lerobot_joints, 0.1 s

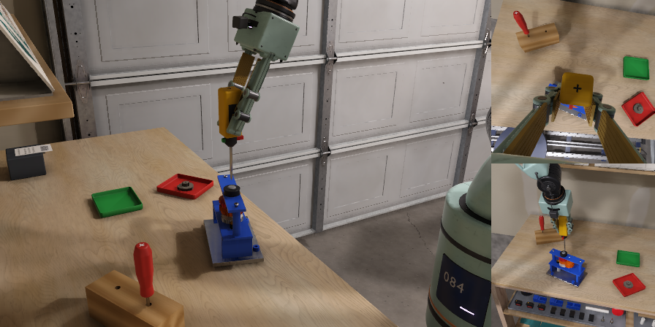R joints 48 11 130 38 26 -79, 499 -377 1180, 40 -4 -92, -3 -100 3, 41. Torso joints 167. Camera 932 542 1482, -42 -83 -37, -89 45 0
{"j1.pos": 47.6, "j2.pos": 10.6, "j3.pos": 130.2, "j4.pos": 37.7, "j5.pos": 26.3, "j6.pos": -78.7, "grip.pos": 23, "t1.pos": 167.4}

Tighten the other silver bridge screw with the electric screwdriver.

{"j1.pos": 43.3, "j2.pos": 9.0, "j3.pos": 132.7, "j4.pos": 39.1, "j5.pos": 24.4, "j6.pos": -75.3, "grip.pos": 18, "t1.pos": 167.5}
